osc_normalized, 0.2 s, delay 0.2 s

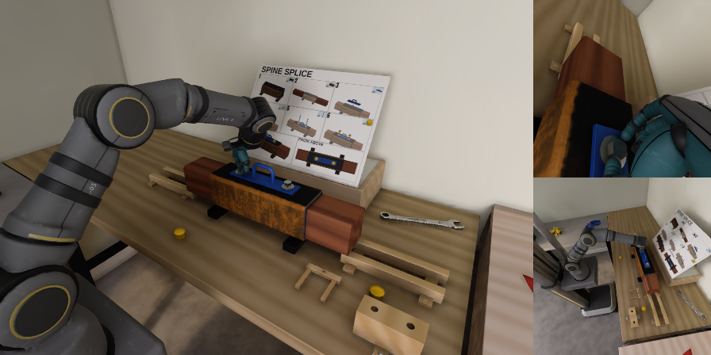R 597 72 952, 0 0 -100, 53 85 0, 13, tips 14 21 90, 14 58 92, 5 36 62. Base. Camera 18 -418 1348, 72 50 -48, 57 -82 -2

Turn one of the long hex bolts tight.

[-0.004, 0.003, -0.008, 0.001, 0.001, -0.044, 0.85, 0.000, 0.000, 0.000, 0.000, 0.000, 0.000, 0.000, 0.000, 0.000, 0.000, 0.000, 0.000]
